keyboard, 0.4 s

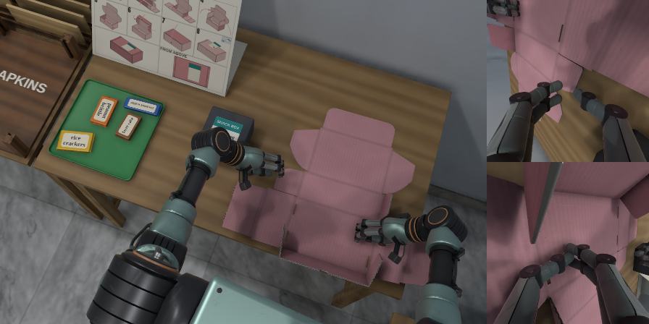R 304 1265 285, -61 79 8, -73 -60 32, 0, tips 0 1 142, 12 4 147, -12 7 145. L 78 1232 450, 64 77 -1, -77 64 1, 16, tips 0 17 146, 12 -16 147, -12 -16 146. Base. Camera 1279, 0 93 36, 100 0 0

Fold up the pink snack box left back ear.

L> d3 f9 s2 x1
